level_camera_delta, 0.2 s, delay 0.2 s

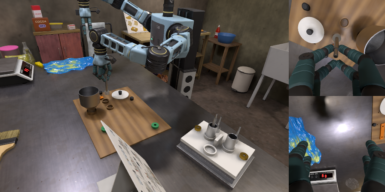R -354 245 1158, 0 100 0, 34 0 -94, 112, tips 19 -66 131, 19 66 131, -19 66 131, -19 -66 131. L -205 415 835, 0 100 -1, -52 -1 -85, 5, tips 18 9 131, 19 -12 131, -19 -6 130, -19 4 130. Base. Camera 578, 2 53 85, 100 -4 0

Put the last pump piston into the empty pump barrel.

R501499499500500500500 L586454441500500499495t501478487i500534478m500530479r500470478
